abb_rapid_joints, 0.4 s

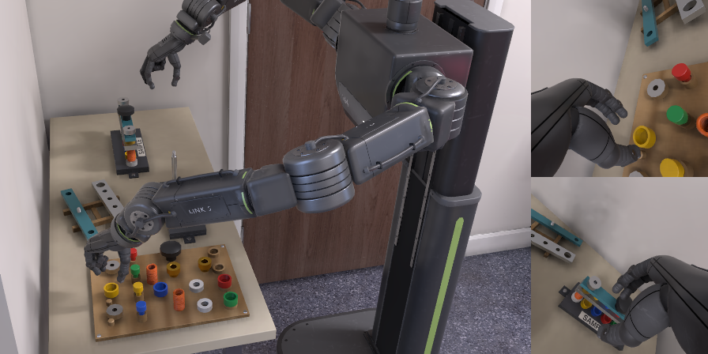R joints 126 75 -125 121 -111 60 -128, 494 -310 214, 0 0 -100, 100 0 0, 40, tips 13 13 104, 20 66 105, 5 66 105, -9 34 55, -18 32 50. L joints 89 33 -113 67 103 -30 -17, 664 172 58, 9 8 -99, -71 70 0, 35, tips 13 -16 105, 20 -63 105, 5 -63 105, -8 -34 56, -18 -33 50. Torso joints 708. Base. Camera 666 1125 856, -25 -81 -53, -96 27 4
T_ROB_R: MoveAbsJ [126.5,75.2,-124.6,121.5,-110.6,60.4,-128.4], vmax, fine, tool0;
T_ROB_R: g_MoveTo 40.1;
T_ROB_R: Set_thumb [12.7,13.0,104.5];
T_ROB_R: Set_index [19.6,65.6,105.1];
T_ROB_R: Set_middle [5.4,65.8,104.9];
T_ROB_R: Set_ring [-8.6,33.9,55.4];
T_ROB_R: Set_little [-17.7,32.5,49.8];
T_ROB_L: MoveAbsJ [88.8,33.0,-113.4,66.9,102.6,-29.8,-17.0], vmax, fine, tool0;
T_ROB_L: g_MoveTo 34.7;
T_ROB_L: Set_thumb [12.8,-15.6,104.5];
T_ROB_L: Set_index [19.6,-63.0,105.4];
T_ROB_L: Set_middle [5.5,-62.9,105.2];
T_ROB_L: Set_ring [-8.5,-34.1,55.7];
T_ROB_L: Set_little [-17.6,-32.9,50.1];
Set_torso [707.8];
Set_base [0.0,0.0,0.0];

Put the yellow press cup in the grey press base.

T_ROB_R: g_MoveTo 40.4;
T_ROB_R: Set_thumb [12.8,12.7,104.5];
T_ROB_R: Set_index [19.6,65.8,105.1];
T_ROB_R: Set_middle [5.4,66.0,104.9];
T_ROB_R: Set_ring [-8.8,34.0,55.4];
T_ROB_R: Set_little [-17.1,32.5,50.3];
T_ROB_L: MoveAbsJ [87.9,32.8,-113.1,66.2,102.6,-29.4,-17.5], vmax, fine, tool0;
T_ROB_L: Set_thumb [12.7,-15.4,104.6];
T_ROB_L: Set_index [19.6,-62.5,105.6];
T_ROB_L: Set_middle [5.4,-62.7,105.3];
T_ROB_L: Set_ring [-8.6,-33.7,55.6];
T_ROB_L: Set_little [-17.3,-32.8,50.2];
Set_base [0.0,0.1,0.0];
